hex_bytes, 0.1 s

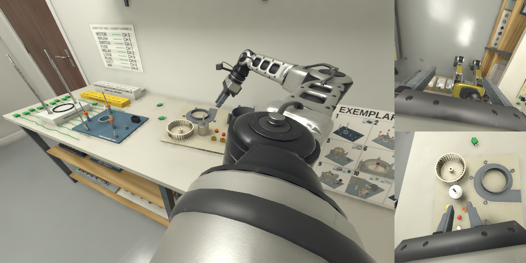R 100 300 603, -47 88 3, 5 0 100, 30. L -304 42 -131, 0 100 0, 40 0 91, 110. Base. Head -66 38. Camera 484, 0 61 79, 100 0 0

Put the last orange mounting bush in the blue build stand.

7C1800868800800800B91800800800800800800000800800800800800
